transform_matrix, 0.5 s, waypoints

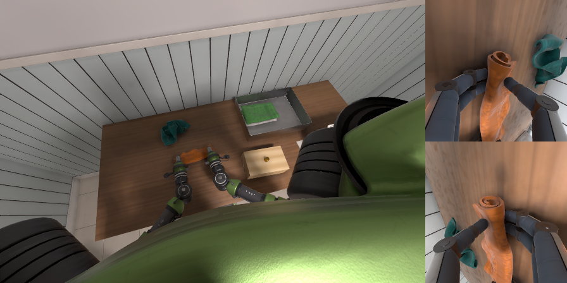R 400 -100 34, 62 0 -79, -79 0 -62, 23, tips 0 -21 146, 12 19 147, -12 19 147. L 399 74 34, 62 0 -79, 79 0 62, 23, tips 0 21 146, 12 -19 147, -12 -20 147. Base. Camera 89 -19 875, 41 -13 -90, -31 -95 0
right matrix: 0.003 -0.787 0.616 0.400 -1.000 -0.003 0.001 -0.100 0.001 -0.616 -0.787 0.034; gripper: 0.023; thumb: 0.000 -0.021 0.146; index: 0.012 0.019 0.147; middle: -0.012 0.019 0.147
left matrix: 0.002 0.787 0.617 0.399 1.000 -0.002 -0.002 0.074 0.000 0.617 -0.787 0.034; gripper: 0.023; thumb: 0.000 0.021 0.146; index: 0.012 -0.019 0.147; middle: -0.012 -0.020 0.147
base: 0.000 0.000 0.000

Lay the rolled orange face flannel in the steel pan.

right matrix: 0.001 -0.869 0.494 0.386 -1.000 0.000 0.002 -0.102 -0.002 -0.494 -0.869 0.034; gripper: 0.032; thumb: 0.000 -0.025 0.146; index: 0.012 0.024 0.147; middle: -0.012 0.023 0.147
left matrix: 0.002 0.869 0.495 0.386 1.000 -0.001 -0.002 0.074 -0.002 0.495 -0.869 0.034; gripper: 0.032; thumb: 0.000 0.026 0.146; index: 0.012 -0.024 0.147; middle: -0.012 -0.023 0.147
base: -0.001 0.000 0.000
